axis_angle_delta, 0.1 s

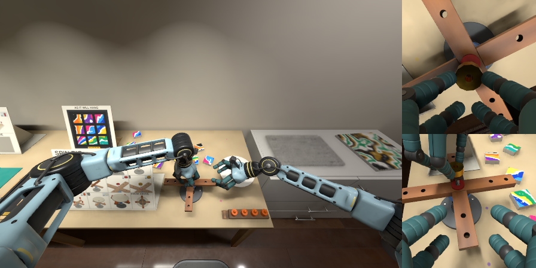R 444 -72 158, 16 80 -57, 98 -19 1, 45, tips 19 -31 131, 19 31 131, -19 31 131, -19 -31 131. L 428 62 151, 0 1 -100, -50 -87 -1, 24, tips 18 20 131, 19 -20 131, -19 -12 129, -19 11 129. Base. Head 0 43. Camera 137 -1 698, 73 0 -68, 0 -100 0

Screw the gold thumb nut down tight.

right position: 0.0 0.0 0.0; gripper: 4.6; thumb: 0.0 -0.1 0.0; index: 0.0 0.0 0.0; middle: 0.0 0.0 0.0; ring: 0.0 0.0 0.0
left position: -0.2 -0.2 -0.6; rotation: -0.85 -0.23 -0.48 0.4; gripper: 0.9; thumb: 0.0 -0.6 -0.2; index: -0.1 1.0 -0.3; middle: 0.0 -0.1 0.0; ring: 0.0 0.1 0.0
